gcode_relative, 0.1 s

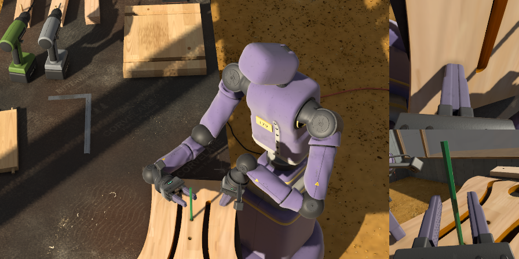R 444 -51 806, 11 97 21, 99 -11 0, 29. L 339 3 736, 32 -21 -92, 53 -77 36, 0. Camera 1301 747 2361, -51 -46 -73, -66 75 0

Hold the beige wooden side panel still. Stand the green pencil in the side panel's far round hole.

G4 P0
